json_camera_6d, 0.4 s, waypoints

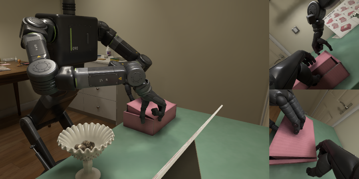R 70 123 854, -8 96 26, 88 -5 46, 43, tips 15 7 124, 14 87 125, 6 43 74, -10 40 66, -21 39 60. L 20 55 965, 34 94 -5, -66 27 70, 45, tips 15 -18 124, 21 -77 125, 4 -77 125, -12 -77 122, -28 -80 109. Base. Camera 1209, 3 -96 -29
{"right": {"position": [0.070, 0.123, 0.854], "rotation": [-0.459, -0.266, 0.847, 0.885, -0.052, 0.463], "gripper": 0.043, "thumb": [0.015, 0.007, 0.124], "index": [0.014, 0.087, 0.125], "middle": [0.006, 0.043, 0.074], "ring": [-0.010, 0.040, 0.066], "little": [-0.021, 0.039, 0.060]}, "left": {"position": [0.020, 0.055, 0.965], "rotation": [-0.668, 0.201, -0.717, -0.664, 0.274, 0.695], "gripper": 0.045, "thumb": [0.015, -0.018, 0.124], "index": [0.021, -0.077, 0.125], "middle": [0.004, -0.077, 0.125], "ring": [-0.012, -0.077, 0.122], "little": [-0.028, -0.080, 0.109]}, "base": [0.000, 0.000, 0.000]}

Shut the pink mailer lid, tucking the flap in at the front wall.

{"right": {"position": [0.068, 0.113, 0.845], "rotation": [-0.468, -0.268, 0.842, 0.880, -0.056, 0.471], "gripper": 0.020, "thumb": [0.015, 0.024, 0.124], "index": [0.015, 0.072, 0.125], "middle": [0.006, 0.043, 0.074], "ring": [-0.010, 0.040, 0.066], "little": [-0.021, 0.039, 0.060]}, "left": {"position": [0.014, 0.063, 0.966], "rotation": [-0.668, 0.199, -0.717, -0.705, 0.137, 0.696], "gripper": 0.080, "thumb": [0.017, 0.004, 0.124], "index": [0.021, -0.092, 0.125], "middle": [0.004, -0.092, 0.125], "ring": [-0.012, -0.092, 0.122], "little": [-0.028, -0.093, 0.107]}, "base": [0.000, 0.000, 0.000]}
